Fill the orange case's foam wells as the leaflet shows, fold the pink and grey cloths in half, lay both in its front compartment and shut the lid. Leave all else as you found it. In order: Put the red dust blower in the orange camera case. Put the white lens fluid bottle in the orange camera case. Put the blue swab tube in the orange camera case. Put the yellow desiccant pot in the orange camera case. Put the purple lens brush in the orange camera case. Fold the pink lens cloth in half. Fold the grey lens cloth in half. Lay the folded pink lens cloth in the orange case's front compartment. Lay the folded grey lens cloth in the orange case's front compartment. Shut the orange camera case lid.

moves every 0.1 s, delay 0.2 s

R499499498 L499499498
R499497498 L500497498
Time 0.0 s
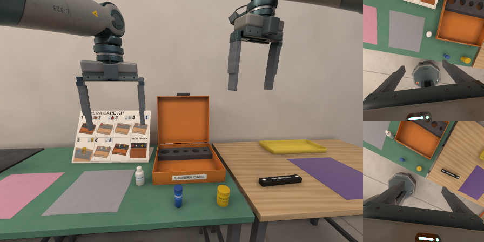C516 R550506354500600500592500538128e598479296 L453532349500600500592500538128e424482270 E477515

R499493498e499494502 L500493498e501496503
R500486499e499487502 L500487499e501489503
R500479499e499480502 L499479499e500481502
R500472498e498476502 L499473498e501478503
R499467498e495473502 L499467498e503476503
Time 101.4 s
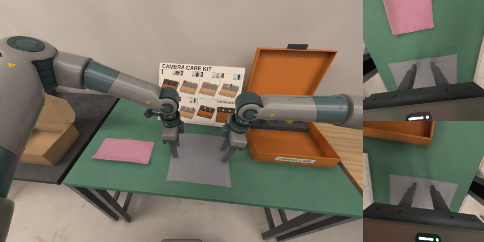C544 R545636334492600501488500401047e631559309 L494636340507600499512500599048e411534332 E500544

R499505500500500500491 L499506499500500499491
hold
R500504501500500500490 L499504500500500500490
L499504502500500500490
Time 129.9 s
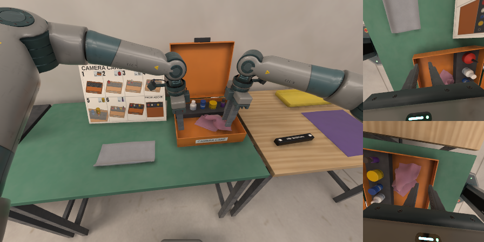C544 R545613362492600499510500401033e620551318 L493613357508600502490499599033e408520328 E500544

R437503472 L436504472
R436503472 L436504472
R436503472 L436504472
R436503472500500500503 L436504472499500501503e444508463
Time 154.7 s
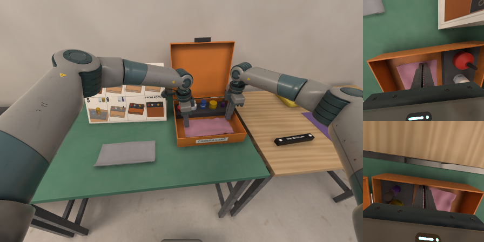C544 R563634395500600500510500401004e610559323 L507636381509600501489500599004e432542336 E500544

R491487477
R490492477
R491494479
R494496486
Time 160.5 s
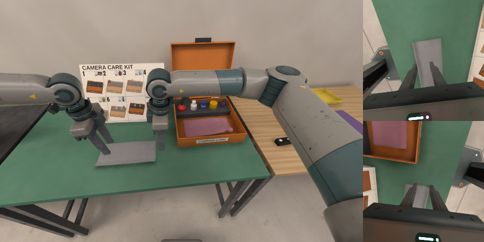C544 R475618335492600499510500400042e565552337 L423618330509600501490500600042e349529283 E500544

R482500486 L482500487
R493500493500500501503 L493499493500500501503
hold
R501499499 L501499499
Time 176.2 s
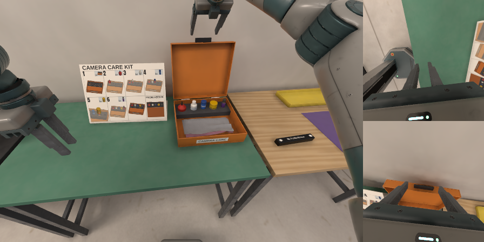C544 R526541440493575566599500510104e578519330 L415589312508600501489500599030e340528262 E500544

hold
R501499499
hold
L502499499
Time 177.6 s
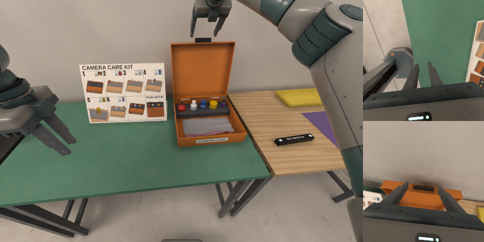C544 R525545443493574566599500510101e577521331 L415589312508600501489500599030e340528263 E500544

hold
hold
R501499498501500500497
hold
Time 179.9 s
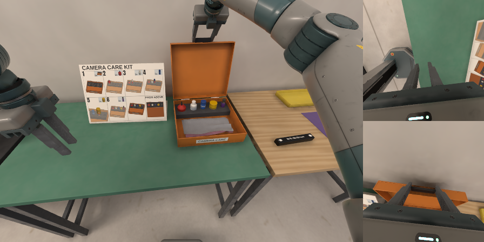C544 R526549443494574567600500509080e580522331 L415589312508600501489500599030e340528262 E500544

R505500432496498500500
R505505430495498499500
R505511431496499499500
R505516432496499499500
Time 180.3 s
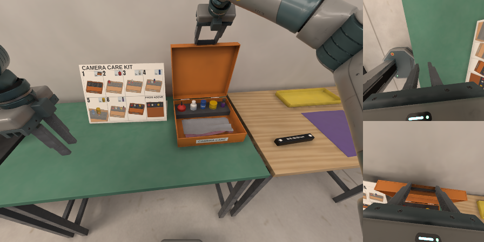C544 R528548423494574566600500509080e597520325 L415589312508600501489500599030e340528263 E500544

R505521433496499499500
R505525435496499499500
R504530437495499499500
R504534440
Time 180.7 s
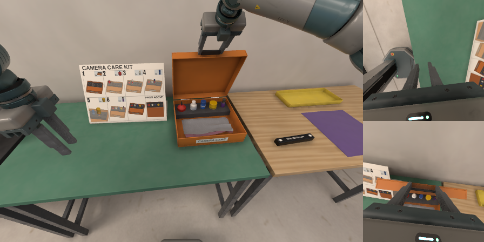C544 R530553401494576565600500509080e610521320 L415589313508600501489500599030e340528263 E500544

R504538442496499500500
R504541444496499499500
R503545448496499499500
R503549451
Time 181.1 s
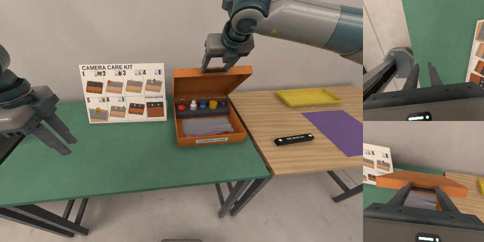C544 R532565380494578562600500510080e618526316 L415589313508600501489500599030e340528263 E500544

R503554455496500499500
R503558460496500500500
R503561465496500500500
R503565469494499499500e503533503 L500500500
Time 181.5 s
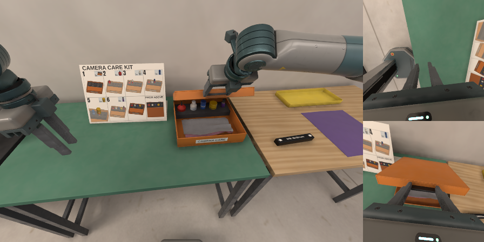C544 R534581365494579562600500510080e622534316 L415589313508600501489500599030e340528264 E500544

R502565476e504535502
R502563482497500500500 Le501498501
R501556488496499500500
R501547492
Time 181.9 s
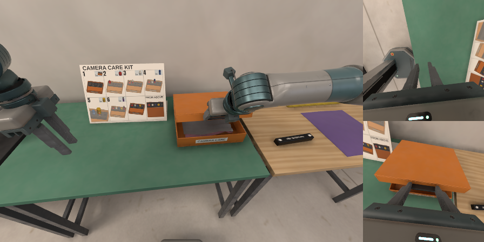C544 R535602354495581559600500510080e623546317 L415589313508600501489500599030e340528264 E500544

R501535496
R501528498
R501517499
hold
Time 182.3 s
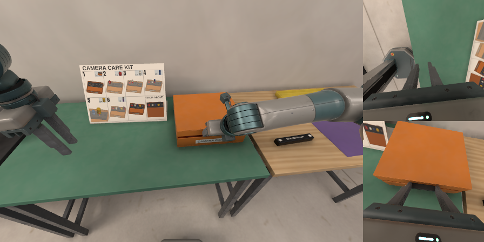C544 R535618350495583556600500509080e623555317 L415590313508600501489500599030e340528263 E500544

hold
hold
R500503500499499500520
hold
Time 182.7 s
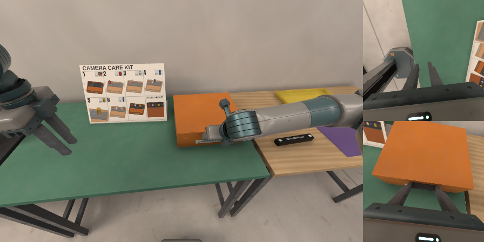C544 R535621350495583556600500510080e623557317 L415590313508600501489500599030e340528263 E500544

hold
hold
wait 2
R502497499
R502488495499500500500
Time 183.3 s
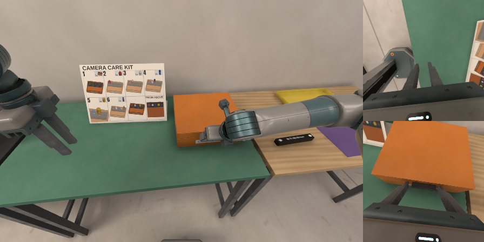C544 R535621350495583555599500510100e623557317 L415590313508600501489500599030e340528263 E500544

R502477490496500500500
R502466488490500499500
R502459489484500498500
R501454491480500498500
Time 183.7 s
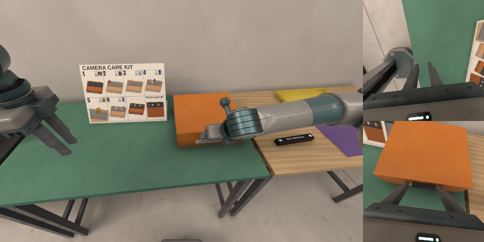C544 R535617348495585553599500510100e623552316 L415589313508600501489500599030e340528263 E500544

R500452491479500498500
R500452490479500498500
R500454490479500498500
R500461491483500498500
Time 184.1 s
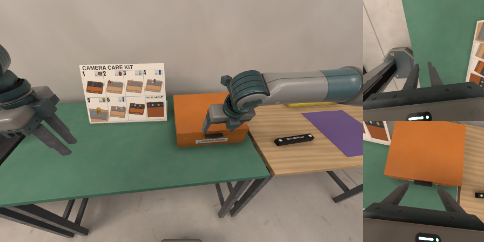C544 R536601345497594533599500510100e622538316 L415590313508600501489500599030e340528263 E500544

R500471493487500499500
R501483496493500499500
hold
R501498499499500500500
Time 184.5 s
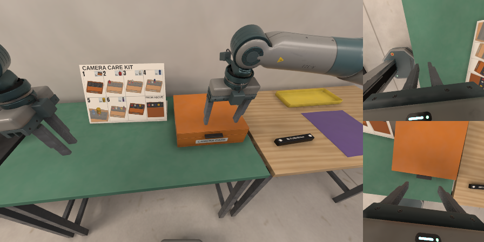C544 R535589342499599514599500510100e619531317 L415590313508600501489500599030e340528263 E500544

hold
hold
hold
hold
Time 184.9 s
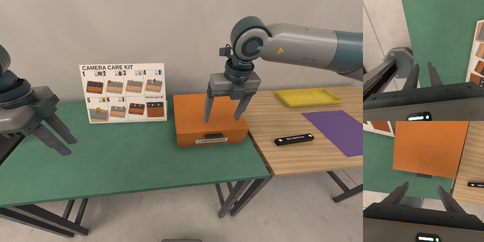C544 R535588342499599512599500510100e619531317 L415590313508600501489500599030e340528263 E500544

R502500499
hold
R502500499
hold
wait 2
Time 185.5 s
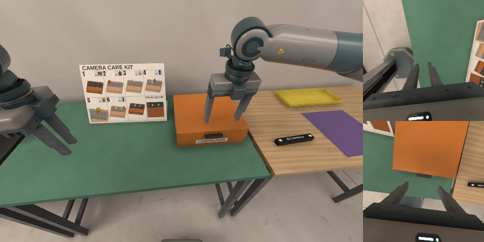C544 R536588342499599512599500510100e619531317 L415590313508600501489500599030e340528263 E500544

hold
hold
hold
hold
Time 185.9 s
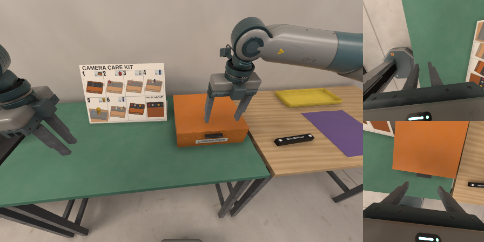C544 R536588342499599512599500510100e619531317 L415590313508600501489500599030e340528263 E500544

hold
hold
hold
hold
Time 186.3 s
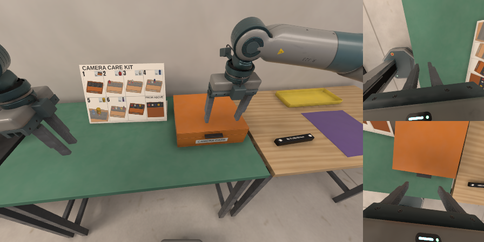C544 R536588342499599512599500510100e619531317 L415590313508600501489500599030e340528263 E500544

done
